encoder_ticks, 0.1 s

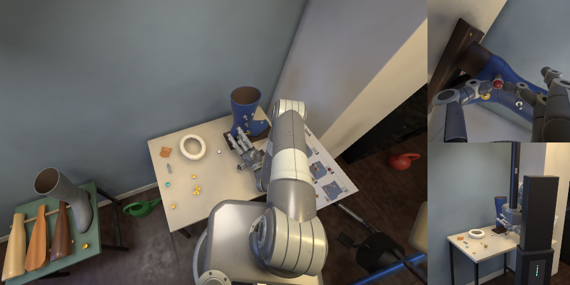R joints 7 91 -3 110 20 -142 11, 589 59 115, 90 43 1, -26 51 82, 16, tips 0 -23 159, 30 95 176, 0 17 161, -30 96 176. Torso joints 890. Base. Head 5 59. Camera 8 163 1004, 51 4 -86, 9 -100 0
2131,3079,2009,3299,2275,436,2179,16,0,-23,159,30,95,176,0,17,161,-30,96,176,890,0,0,2048,2105,2718

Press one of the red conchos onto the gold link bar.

2132,3078,2010,3301,2274,438,2176,2,0,-13,153,30,96,175,0,2,153,-30,96,176,890,0,0,2048,2105,2718
